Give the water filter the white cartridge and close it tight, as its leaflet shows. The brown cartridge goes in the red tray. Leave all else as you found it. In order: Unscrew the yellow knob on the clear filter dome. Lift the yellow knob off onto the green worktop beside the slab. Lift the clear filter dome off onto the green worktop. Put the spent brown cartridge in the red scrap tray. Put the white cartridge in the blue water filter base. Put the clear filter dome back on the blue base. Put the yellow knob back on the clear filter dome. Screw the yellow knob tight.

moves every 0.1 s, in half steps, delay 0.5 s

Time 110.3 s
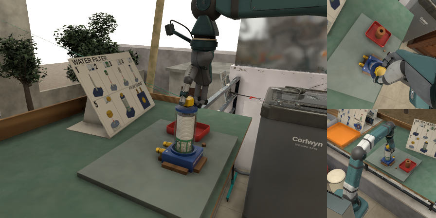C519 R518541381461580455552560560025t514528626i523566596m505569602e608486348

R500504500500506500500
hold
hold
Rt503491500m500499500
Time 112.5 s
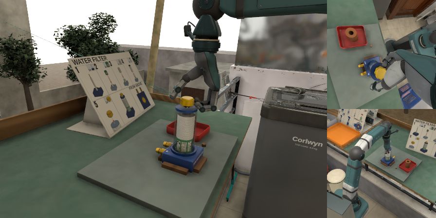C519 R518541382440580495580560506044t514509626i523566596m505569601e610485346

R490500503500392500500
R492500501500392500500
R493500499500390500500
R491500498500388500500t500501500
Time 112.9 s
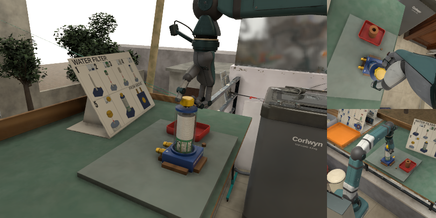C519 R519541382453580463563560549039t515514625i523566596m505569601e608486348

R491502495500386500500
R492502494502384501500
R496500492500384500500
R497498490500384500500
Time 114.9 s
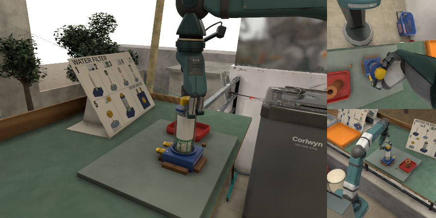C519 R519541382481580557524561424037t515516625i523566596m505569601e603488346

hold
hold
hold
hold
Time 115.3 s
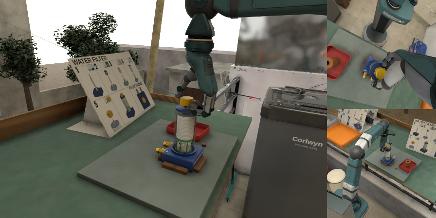C519 R518541382455580540559560446037t515516625i523566596m505569601e606487345

Rt499510500
Rt499513499
Rt499514499
Rt501513498
Rt500513498
Rt500513498
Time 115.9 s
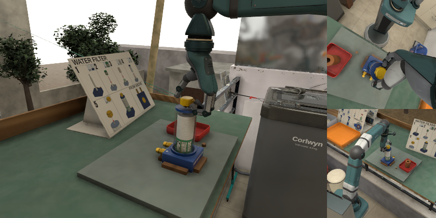C519 R518541382454580539561560448037t515516625i523566596m505569601e606487345

Rt499513497
Rt499513497
hold
hold
R500502500500514500500
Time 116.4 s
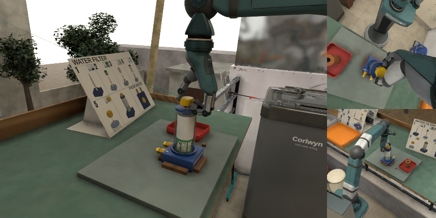C519 R518540383454580539561560448027t513527625i523567596m504570601e606487345

R498502499500534500500
R497502498500562500500
R494502498500586500500
R494502498500600500500
R493502499500608500500
R494502501500612500500t504512498
R494502501500612500500t506511498
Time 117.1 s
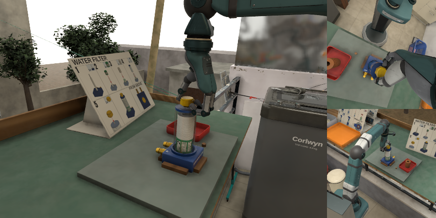C519 R518540383459580544554560441027t511527625i523567596m504571601e606487346

R495502503500612500500t507511498
R496502505500614500500t506511498
R496502505500614500500
R498502506500616500500t500511498
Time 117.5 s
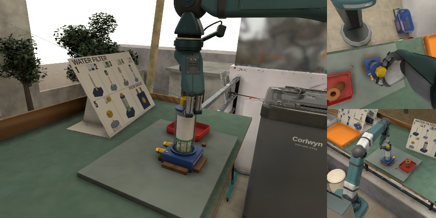C519 R519540383498580560502560420027t511527625i523567596m504571601e600490347

R499502504500616500500
R501502506500616500500t498511498
R501502506500614500500
R502502507502614501500
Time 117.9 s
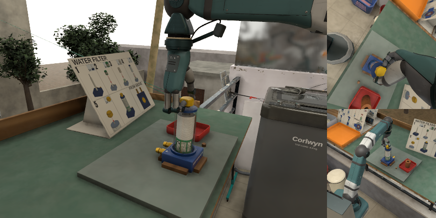C519 R519540383544580541442560445027t515527625i523567596m505571601e594494350

R503502505502614501500
R505502504500614500500t502512498
R505502504500612500500t503512498
R505502504500610500500
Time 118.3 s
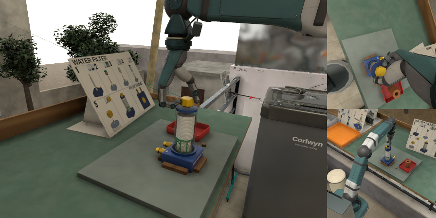C519 R520540382560580493421561508027t514527625i523567596m504571601e593495353

R506502502500610500500
R506504499500608500500
R506502499500606500500
R504502498500604500500t501512498
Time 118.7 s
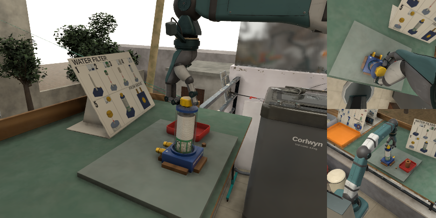C519 R519540381535580450455560566027t513527625i523567596m504571601e598492353

R504502498500604500500t500512497
R504504498500604500500
R502504497500600500500
R501502496498592499500t502513498
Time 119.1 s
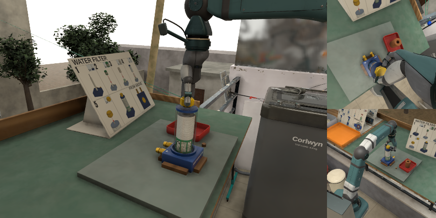C519 R519541381487580441517560578026t514527626i523567596m504570601e604488351

R501502496498568499500
R500502497500544500500
R501504498500522500500
hold
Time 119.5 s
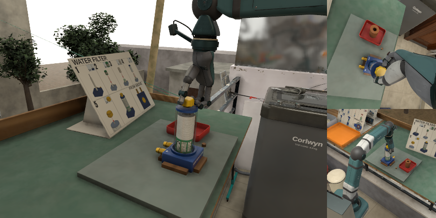C519 R518541381449580468567560543026t513527626i523567596m504570601e609486347

hold
Rt502494500i500499500m500499500
Rt506490500i500499500m500499500
Rt507489500i500501500m500501500
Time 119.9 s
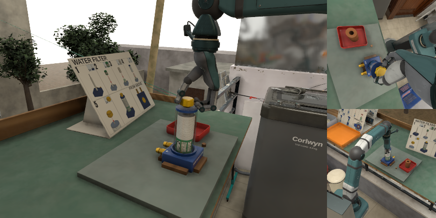C519 R518540382440580498580561503026t513527626i523567596m504571601e609485346

R498500499t504488500i500501500m500501500
Rt498490499
Rt495493499
hold
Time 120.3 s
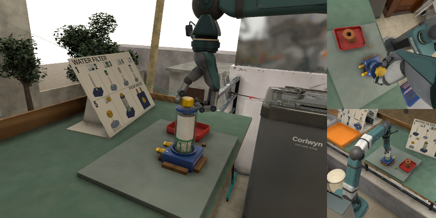C519 R518541382439580500580561501027t513526626i523567596m504570601e610485346

Rt498500500
hold
hold
R502498501500488500500
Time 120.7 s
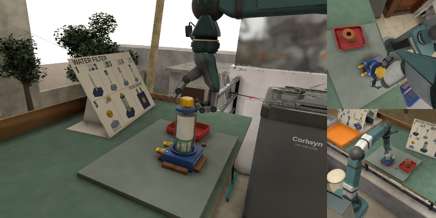C519 R518541382440580499580560501041t518513626i523567596m504570601e609485346

R505498504500472500500
R503498505500448500500t500502499
R501498506500426500500t500504499
R499500507500410500500t501505499
R497500507500400500500t501504500
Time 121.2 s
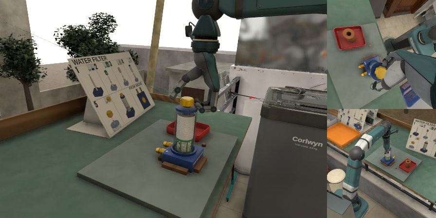C519 R518541382440580499580560501044t514510625i523567596m504570601e609485346

R493500505500396500500
R492500504500394500500t500502500
R493500502500392500500
R493500502500390500500
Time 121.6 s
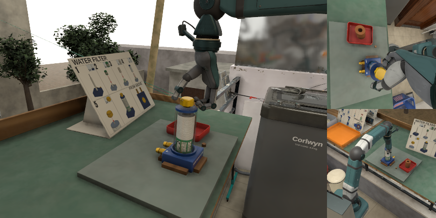C519 R518540382444580478574560530042t514512625i523567596m504570601e610485347

R493500499500388500500
R493500497500388500500
R494500495500388500500
R494500495502386501500
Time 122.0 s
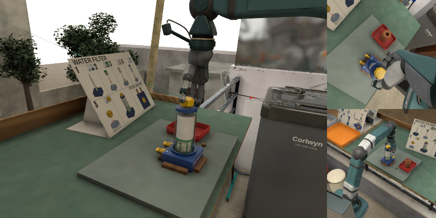C519 R518540382476580445532560573038t515516625i523567596m504570601e606488350

R495500493500384500500
R496500492500384500500
R498500493500382500500
R502500491500382500500
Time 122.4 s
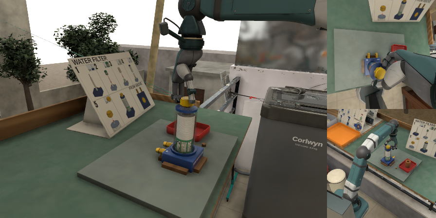C519 R519540382525580445468561573037t515517625i523567596m504570601e599492353

R502500491500384500500
R503500493500384500500
R505500494500384500500
R507500495500384500500
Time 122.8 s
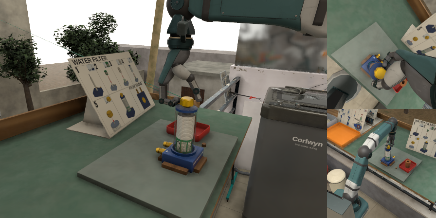C519 R519540382558580483423560522037t515517625i523567596m504570601e593496354

R508500496500386500500
R508500499500386500500
R510500500500388500500
R509498502500392500500
